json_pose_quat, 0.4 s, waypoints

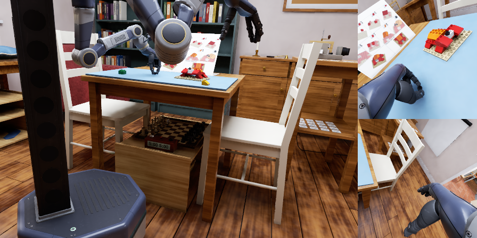R 464 -344 941, 0 0 -100, 97 -26 0, 96, tips 15 -12 123, 21 106 124, 4 106 125, -13 107 122, -28 104 102. L 465 275 752, 1 -14 -99, -98 -18 1, 4, tips 16 -32 125, 16 -59 126, 7 -43 68, -10 -41 60, -22 -40 55. Base. Camera -161 -979 912, 51 80 -30, 85 -52 5
{"right": {"position": [0.464, -0.344, 0.941], "rotation": [0.002, -0.793, -0.609, -0.001], "gripper": 0.096, "thumb": [0.015, -0.012, 0.123], "index": [0.021, 0.106, 0.124], "middle": [0.004, 0.106, 0.125], "ring": [-0.013, 0.107, 0.122], "little": [-0.028, 0.104, 0.102]}, "left": {"position": [0.465, 0.275, 0.752], "rotation": [0.049, 0.767, -0.638, 0.049], "gripper": 0.004, "thumb": [0.016, -0.032, 0.125], "index": [0.016, -0.059, 0.126], "middle": [0.007, -0.043, 0.068], "ring": [-0.010, -0.041, 0.060], "little": [-0.022, -0.040, 0.055]}, "base": [0.000, 0.000, 0.000]}

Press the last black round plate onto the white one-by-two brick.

{"left": {"position": [0.466, 0.274, 0.752], "rotation": [0.001, 0.769, -0.640, -0.012], "gripper": 0.000, "thumb": [0.017, -0.037, 0.124], "index": [0.016, -0.054, 0.124], "little": [-0.021, -0.040, 0.055]}}
